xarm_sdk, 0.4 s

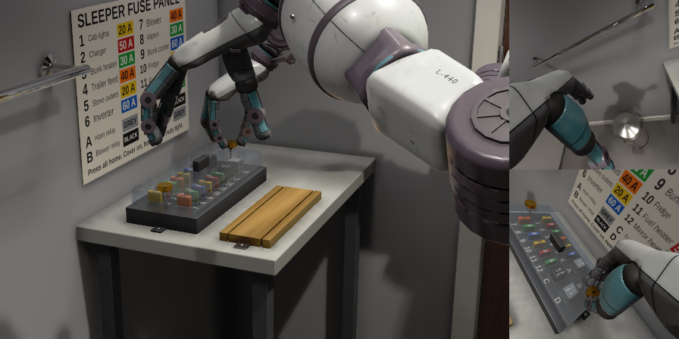R 666 -599 911, 0 1 -100, 99 11 1, 19, tips 21 37 153, 34 76 155, 9 77 154. L 681 5 1100, 0 0 -100, -100 0 0, 119, tips 21 13 152, 30 -130 154, 6 -130 154. Base. Camera 625 1117 1408, 0 -95 -31, -100 1 -1
right.set_servo_cartesian([665.7, -599.5, 911.5, 179.7, -0.3, 96.1])
right.set_gripper_position(132)
right.move_thumb(21.3, 37.3, 153.1)
right.move_index(34.2, 75.7, 154.7)
right.move_middle(8.8, 76.7, 154.0)
left.set_servo_cartesian([681.1, 4.6, 1100.1, -180.0, 0.0, -90.0])
left.set_gripper_position(850)
left.move_thumb(21.3, 13.5, 151.9)
left.move_index(30.0, -129.6, 153.6)
left.move_middle(5.8, -130.1, 154.5)
base.move(0.0, 0.0, 0.0)

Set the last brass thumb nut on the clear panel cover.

right.set_servo_cartesian([665.6, -599.5, 907.7, 179.7, -0.3, 96.1])
right.set_gripper_position(150)
right.move_thumb(21.2, 36.4, 153.0)
right.move_index(34.3, 76.5, 154.5)
right.move_middle(8.9, 77.5, 153.8)
left.set_servo_cartesian([681.1, 4.6, 1100.0, -180.0, 0.0, -90.0])
base.move(0.0, -0.1, 0.0)
